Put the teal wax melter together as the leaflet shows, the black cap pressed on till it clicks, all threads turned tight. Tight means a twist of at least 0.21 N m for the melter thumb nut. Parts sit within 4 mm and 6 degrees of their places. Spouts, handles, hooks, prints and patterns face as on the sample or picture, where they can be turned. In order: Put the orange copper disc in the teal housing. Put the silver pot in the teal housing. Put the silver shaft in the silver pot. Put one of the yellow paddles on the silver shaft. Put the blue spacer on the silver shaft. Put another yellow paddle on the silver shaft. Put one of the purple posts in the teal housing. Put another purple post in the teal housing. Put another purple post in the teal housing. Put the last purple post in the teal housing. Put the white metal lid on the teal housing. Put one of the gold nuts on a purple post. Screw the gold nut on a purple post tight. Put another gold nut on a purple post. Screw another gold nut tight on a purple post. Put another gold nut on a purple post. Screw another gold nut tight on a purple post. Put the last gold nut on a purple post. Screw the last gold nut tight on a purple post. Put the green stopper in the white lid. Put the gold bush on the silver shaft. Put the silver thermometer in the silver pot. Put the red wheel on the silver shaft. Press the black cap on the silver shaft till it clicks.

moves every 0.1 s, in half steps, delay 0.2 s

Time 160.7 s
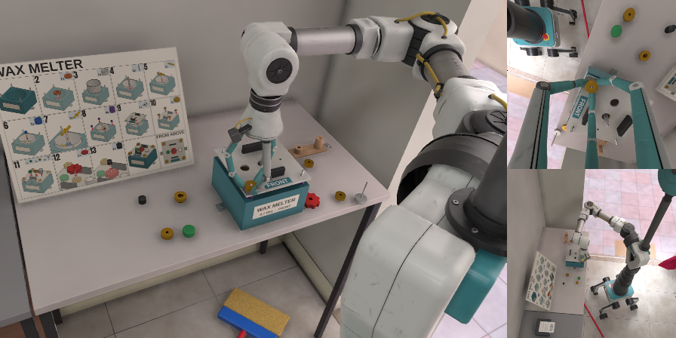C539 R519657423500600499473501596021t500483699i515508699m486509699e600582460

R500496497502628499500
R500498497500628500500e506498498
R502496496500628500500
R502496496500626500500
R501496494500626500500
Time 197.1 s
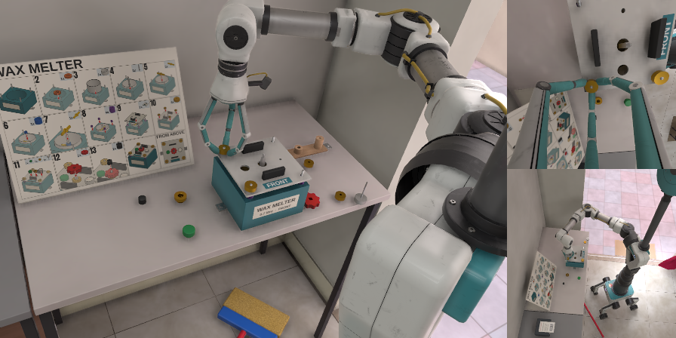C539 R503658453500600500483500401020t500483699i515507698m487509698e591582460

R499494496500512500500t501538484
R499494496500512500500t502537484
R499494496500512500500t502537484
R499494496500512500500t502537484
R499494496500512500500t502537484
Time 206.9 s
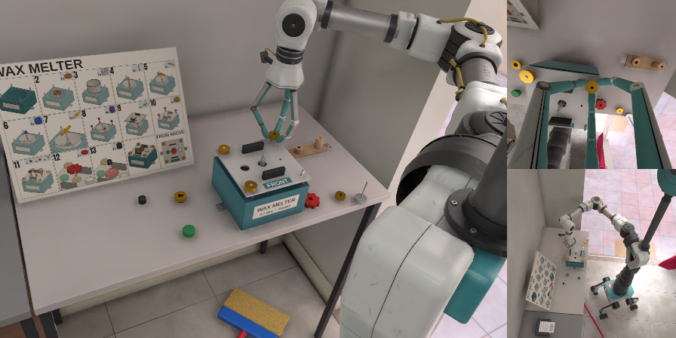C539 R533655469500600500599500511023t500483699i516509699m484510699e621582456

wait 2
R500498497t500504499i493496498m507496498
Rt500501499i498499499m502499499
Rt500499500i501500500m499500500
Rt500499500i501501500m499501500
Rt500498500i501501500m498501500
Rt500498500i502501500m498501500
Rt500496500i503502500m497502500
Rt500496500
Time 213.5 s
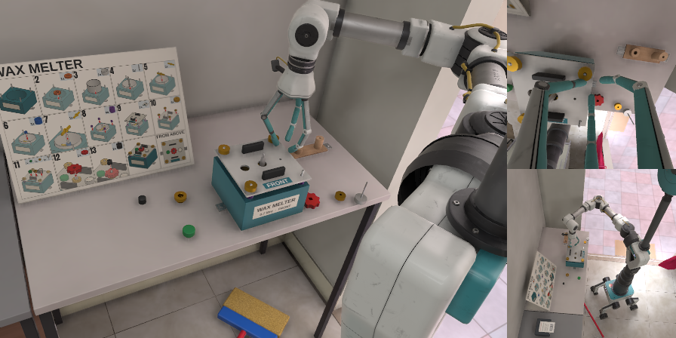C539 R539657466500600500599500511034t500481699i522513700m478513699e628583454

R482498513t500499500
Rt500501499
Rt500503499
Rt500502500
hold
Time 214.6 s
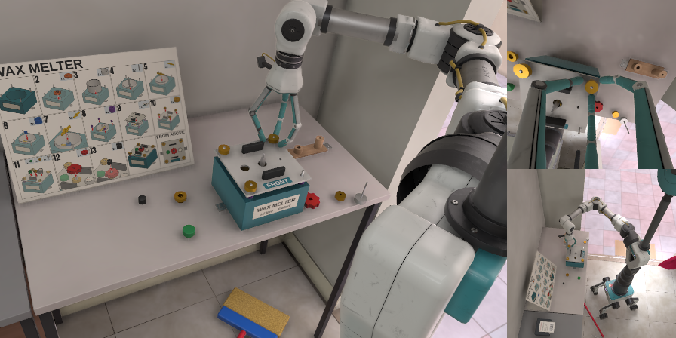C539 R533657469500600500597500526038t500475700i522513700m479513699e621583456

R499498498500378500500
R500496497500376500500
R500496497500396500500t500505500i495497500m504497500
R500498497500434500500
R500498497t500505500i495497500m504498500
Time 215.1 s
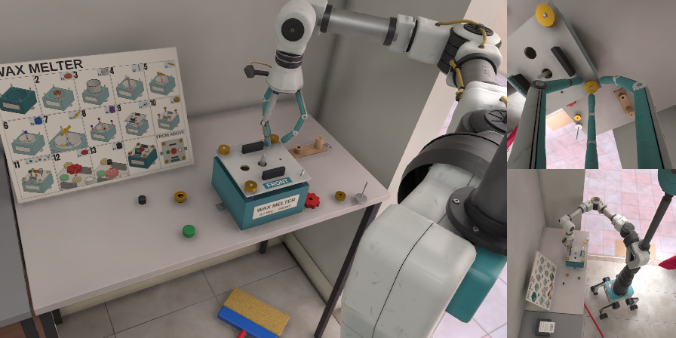C539 R533657469500600500546500589037t500475700i522513700m479513699e621583456

Rt500505500i495497500m504498500
Rt500505500i495497500m504498500
Rt500500499i499499499m500499500
Rt500507497i490494496m508495497
Rt500514495i482489492m517490493
Rt500519494i476486490m523487491
Rm522488491
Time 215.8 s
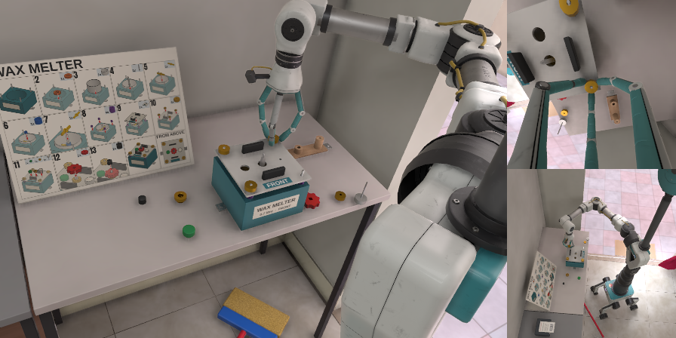C539 R533657469500600500527500596025t500481700i516509700m483509700e621583456

Rt500515495i481488492m519490493
Rt500512497i484490494m515492495
hold
R500494497
Rt500512496m516492494
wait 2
R500496497501514502500e504494499
R500496497501532502500
R500494497500570500500
R500494497500604500500
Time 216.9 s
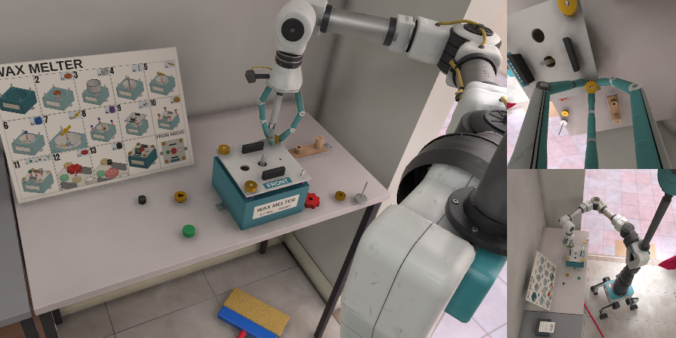C539 R533657469500600500528500596022t500483699i515509699m485509699e621583456

R500494497500628500500
R500496497500638500500
R500496497500642500500e502496499
R499496496500642500500m514490494
R499494496502642499500
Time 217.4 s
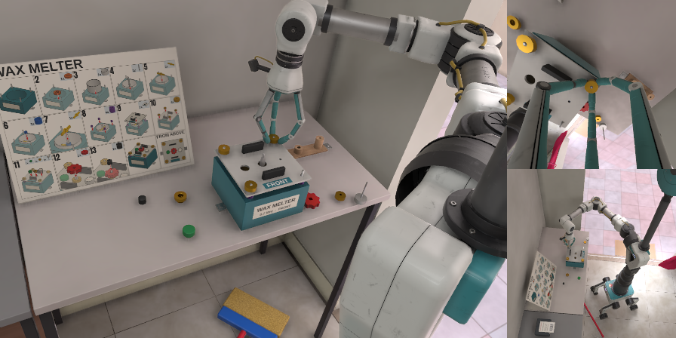C539 R533657469500600500588500547022t500483699i515508700m486510699e621583456

R499496496502640499500
R499494496500624500500
R499494496500604500500
R500494497500584500500i482492493m513489494
R500494497500570500500
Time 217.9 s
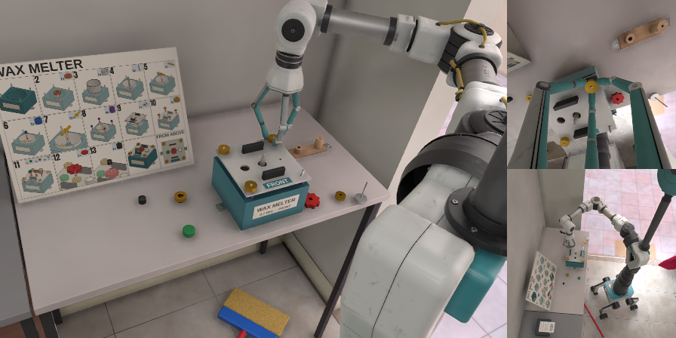C539 R533657469500600500589500454022t500483699i516508700m486510699e621582456

R499494496500562500500
R499494496502558499500e504494499
R499494496502558499500
R499494496500558500500
R499494496500558500500
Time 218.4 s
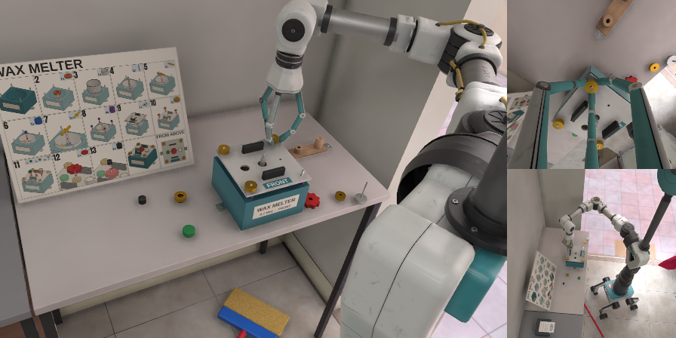C539 R533657469500600500556500417022t500483699i515508700m485509699e621583456

R500494497500556500500t500513496i480492493m514489494
R499494496500546500500t500515495i478491492m516487493
R499494496500534500500t500516495i476490491m519486492
R499494496500524500500t500517494i474489490m519485491
R499494496500520500500i474490490
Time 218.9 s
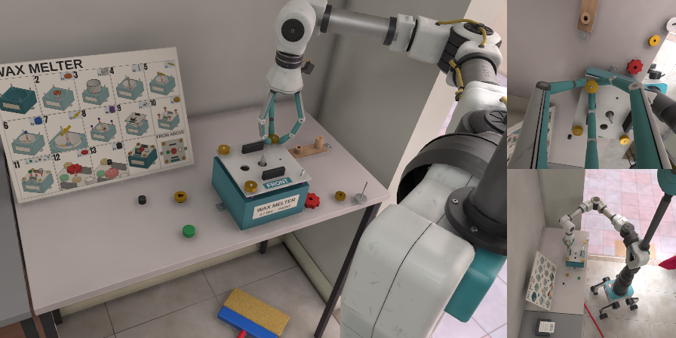C539 R533657469500600500521500402022t500483699i516508700m486509699e621582456

R500494497500520500500
R500496497500498500500
hold
hold
R499496496
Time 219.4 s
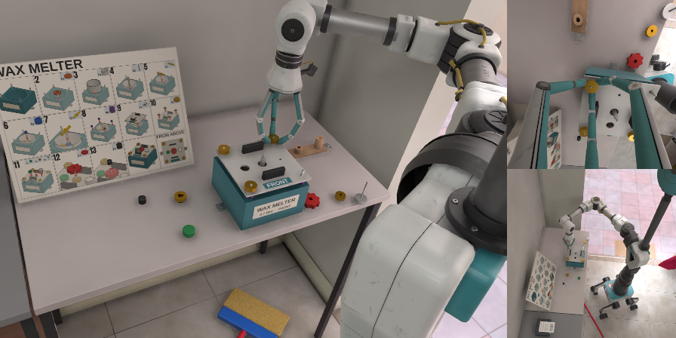C539 R533657469500600500512500401021t500483699i515508700m486509699e621582456

hold
Rt500521492i469486486m524481488
R499494496500508500500t500533485i455478475m538473477
R498492497501516502500t500538483i450475470m544470472
R498492497501520502500t500538483i449475470m545470472
R496492495501520502500i449475469
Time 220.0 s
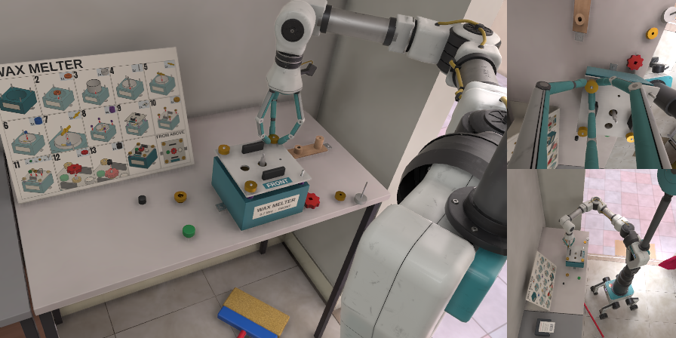C539 R533657469500600500513500401020t500484698i515508699m486509698e621582456

R496492495500518500500m544469472
R498492497500516500500
R498492497500514500500
R499492496503514500500
R499492496503514500500i448477470m542468472
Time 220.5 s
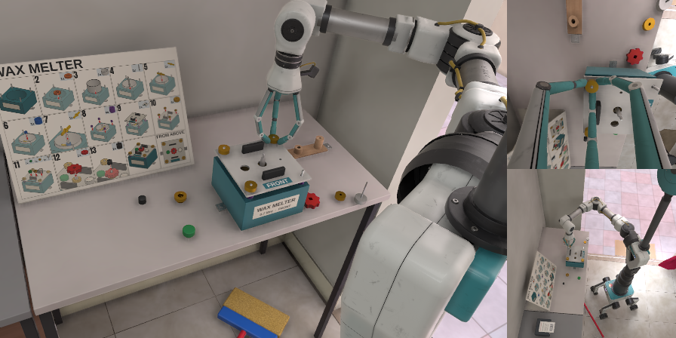C539 R533657469500600500500500400020t500484698i516507699m487510698e621583456

R499492496500514500500
R498492497500512500500i447477469
R498492497500512500500
R498492497500512500500
R499492496501514502500
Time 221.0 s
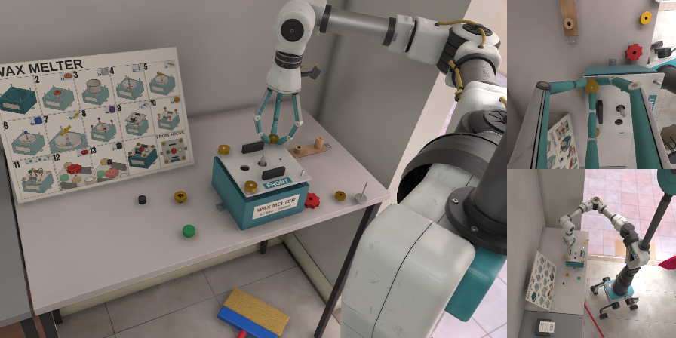C539 R533657470500600500491500400020t500484698i516507699m487510698e621583456

R499492496501514502500t501537483i447478469m542467472
R499492496501514502500
R498492497500514500500
R498492497500514500500
R498492497500514500500
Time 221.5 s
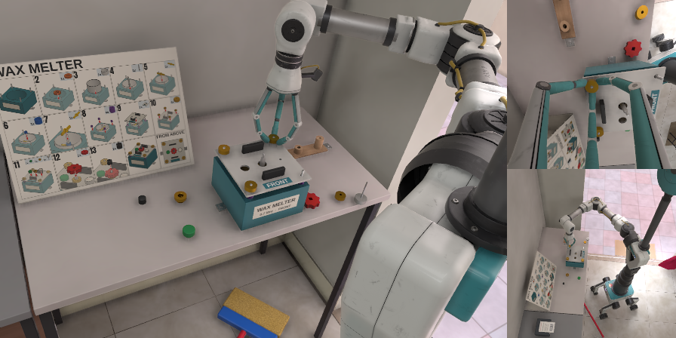C539 R533657470500600500483500402020t500484698i516508699m487510698e621583456

R498492497500514500500t501537484i446479469m541466472
R499492496500514500500
R496492495503514500500
R496492495503514500500
R498492497501514502500
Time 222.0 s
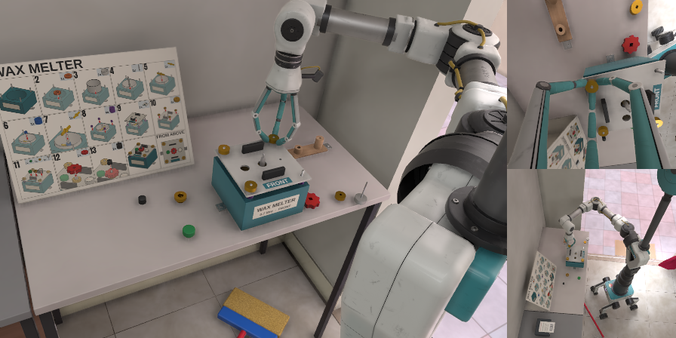C539 R533657470500600500473500404020t500484698i515508699m487509698e621583456

R498492497500512500500
R498492497500514500500
R496492495500514500500
R498492497500514500500
R498492497501514502500t501537483i445479468m541465471
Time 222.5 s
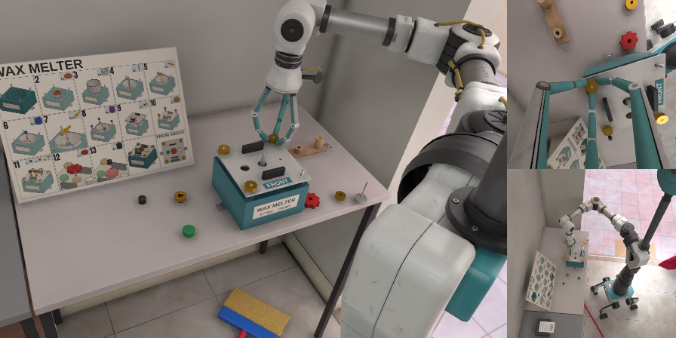C539 R533657470500600500466500406020t500484698i515508699m487509698e621583456

R498492497501514502500
R498492497501514502500t501537484i446480469
R498492497500514500500
R496492495500514500500t501537483i445480468
R496492495500514500500t501537484
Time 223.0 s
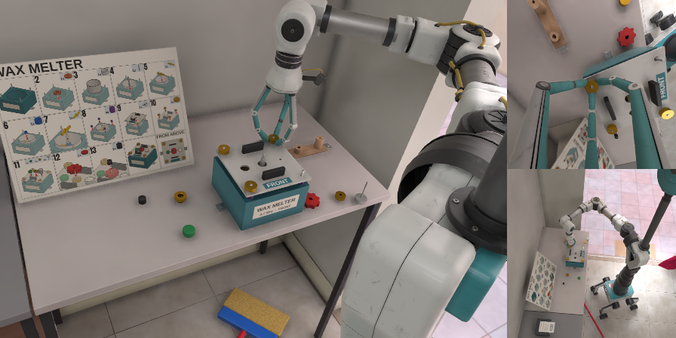C539 R533657470500600500457500410020t500484698i515508699m487509698e621583456

R496492495501514502500t501537484
R498492497501514502500t501537484
R498492497500514500500t501537484
R498492497500514500500t501537483
Rt501537484
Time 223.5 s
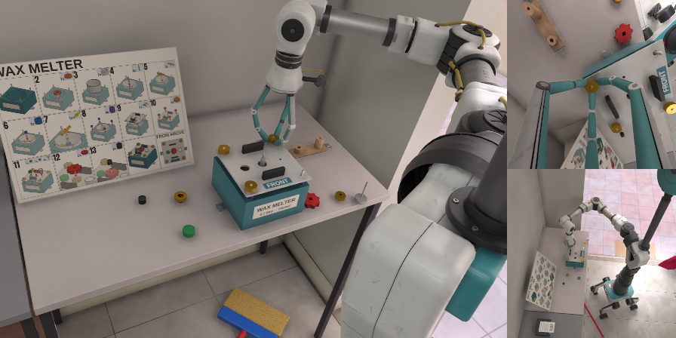C539 R533657470500600500450500413020t500484698i515508699m487509698e621583456

Rt501537483m540464471
Rt501537484i445481468
Rt501537484
Rt501537484
Rt502537484
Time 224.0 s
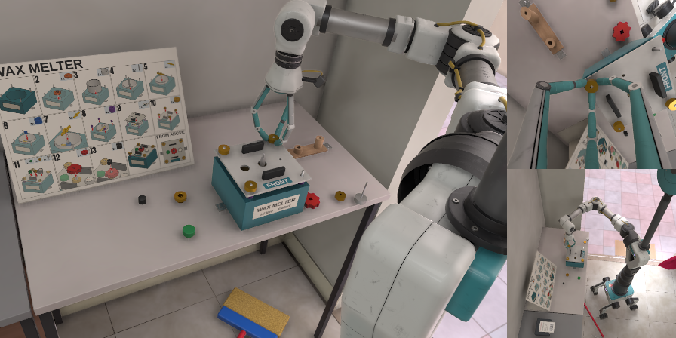C539 R533657470500600500445500416020t500484698i515508699m487509698e621583456

R496492495503504500500t502537484i444481468
R496492495503508500500t502537484
R496492495500512500500t502537484
R498492497500514500500t502537484
R498492497500516500500t502537484
R498492497501516502500t502537484
R496492495501516502500t502537484e506494498
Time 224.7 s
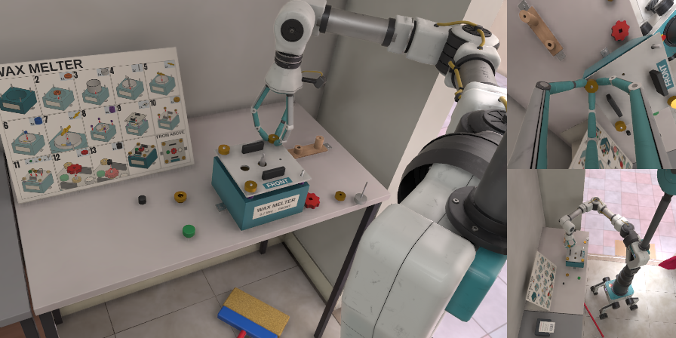C539 R533657469501600500442500418020t500484698i515508699m487509698e620583456

R498492497501514502500t502537484m540464471
R496492495500512500500t502537484
Rt502537484
Rt502537484m540463471
Rt502537484i444482467
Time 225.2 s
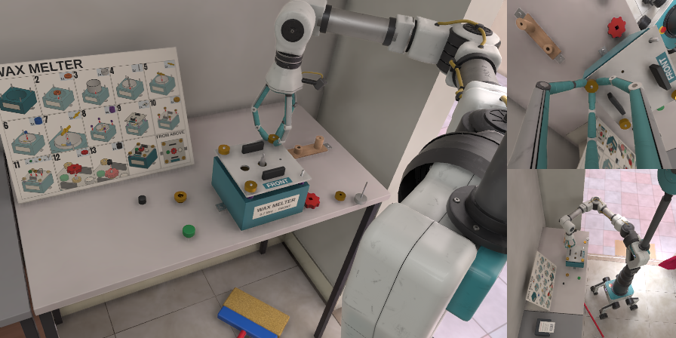C539 R533657470500600500435500424020t500484698i515508699m487509698e621582456

Rt502537484
Rt502537484
R499496496500500500500t502537484
Rt502537484
Rt502537484
Rt502537484i444482468
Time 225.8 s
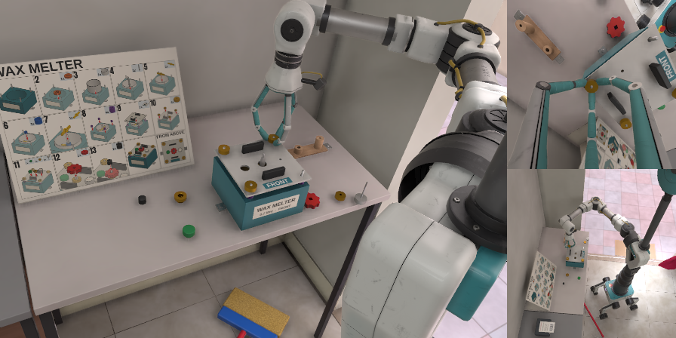C539 R533657469501600500434500425020t500483698i515508699m487509698e620582456

R500496497500500500500t502537484
Rt502537484
Rt502536484
Rt502536484
R500496497500500500500t502536485
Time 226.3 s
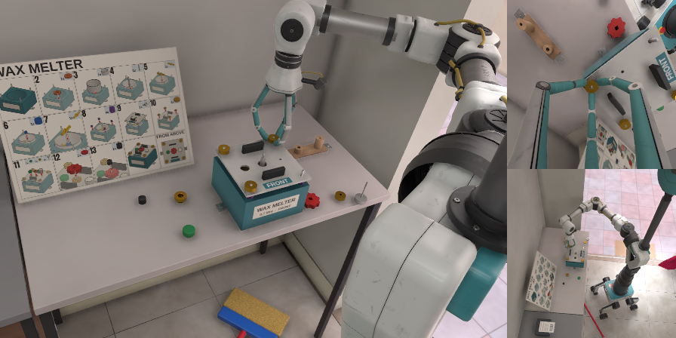C539 R533657469501600500435500424020t500484698i515508699m486509698e621583456

Rt502536485
Rt502536485
Rt502536484
Rt502536484
Rt501521493i468487486m525480487
R499492496503496500500t500502499i497499499m502498499
R499490496503490500500t500499500i500501500m499500500
Rt500499500i500501500m498500500
